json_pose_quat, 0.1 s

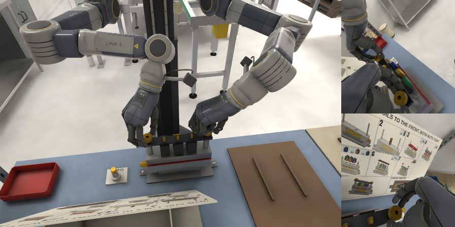R 532 -86 1035, 1 0 -100, 76 -65 0, 31, tips 15 24 125, 24 69 125, 7 69 125, -10 40 66, -21 39 60. L 532 87 1034, 0 0 -100, 21 98 0, 30, tips 15 -24 124, 24 -69 125, 6 -69 125, -10 -40 66, -21 -39 60. Base. Camera 920 -44 1483, -72 5 -69, 11 99 -4
{"right": {"position": [0.532, -0.086, 1.035], "rotation": [0.000, -0.907, -0.420, -0.004], "gripper": 0.031, "thumb": [0.015, 0.024, 0.125], "index": [0.024, 0.069, 0.125], "middle": [0.007, 0.069, 0.125], "ring": [-0.010, 0.040, 0.066], "little": [-0.021, 0.039, 0.060]}, "left": {"position": [0.532, 0.087, 1.034], "rotation": [0.002, -0.106, -0.994, 0.001], "gripper": 0.030, "thumb": [0.015, -0.024, 0.124], "index": [0.024, -0.069, 0.125], "middle": [0.006, -0.069, 0.125], "ring": [-0.010, -0.040, 0.066], "little": [-0.021, -0.039, 0.060]}, "base": [0.000, 0.000, 0.000]}

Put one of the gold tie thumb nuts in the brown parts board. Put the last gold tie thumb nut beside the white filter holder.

{"right": {"position": [0.531, -0.085, 1.034], "rotation": [0.001, -0.972, -0.235, 0.001], "gripper": 0.021, "thumb": [0.015, 0.030, 0.125], "index": [0.024, 0.065, 0.125], "middle": [0.007, 0.064, 0.125], "ring": [-0.010, 0.041, 0.066]}, "left": {"position": [0.532, 0.087, 1.035], "rotation": [0.002, -0.294, -0.956, 0.001], "gripper": 0.021, "thumb": [0.015, -0.029, 0.124], "index": [0.024, -0.065, 0.125], "middle": [0.006, -0.064, 0.125]}}
